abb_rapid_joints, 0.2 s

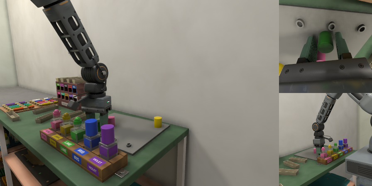R joints -7 36 110 0 34 -13, 485 56 35, 0 0 -100, -34 94 0, 42. Torso joints 509. Base. Camera 143 -418 250, 77 61 -18, 62 -78 -1
MoveAbsJ [-7.5,36.3,110.3,0.2,33.6,-12.6], vmax, fine, tool0;
g_MoveTo 42.3;
Set_torso [509.1];
Set_base [0.0,0.0,0.0];

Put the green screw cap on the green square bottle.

g_MoveTo 26.3;
